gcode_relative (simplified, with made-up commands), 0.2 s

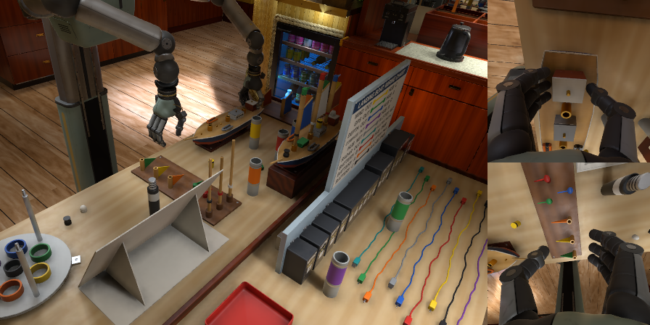R 577 -188 1055, 0 -1 -100, -20 -98 1, 64, tips 0 -41 145, 23 40 146, 0 40 146, -23 40 147. L 550 452 925, -1 5 -100, 99 -12 -1, 57, tips 0 38 145, 23 -37 146, 0 -37 147, -23 -36 146. Base. Camera 1316 -1017 1726, -38 72 -57, 85 51 7

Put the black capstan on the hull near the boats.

T1 G91 G1 X0.0 Y0.0 Z0.0 A0.0 B0.0 C0.0 S64.0
T2 G91 G1 X0.0 Y0.0 Z0.0 A0.0 B0.0 C0.0 S63.5
